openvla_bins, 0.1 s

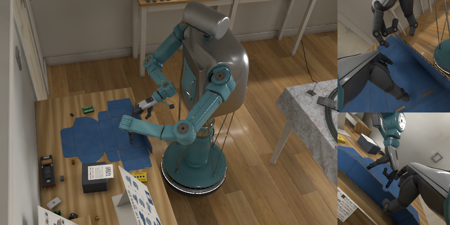R -157 30 1886, -41 75 51, -80 -3 -60, 46, tips 15 3 117, 15 85 118, 6 43 74. L -214 114 1870, 0 70 72, 32 68 -66, 70, tips 15 12 123, 15 -103 125, 6 -44 74. Base. Camera 1453, 7 -70 -71

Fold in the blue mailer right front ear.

135 116 137 132 134 123 109 128 128 128 128 128 128 128 128 128 137 127 130 126 123 132 190 128 128 128 128 128 128 128 128 128 128 128 128
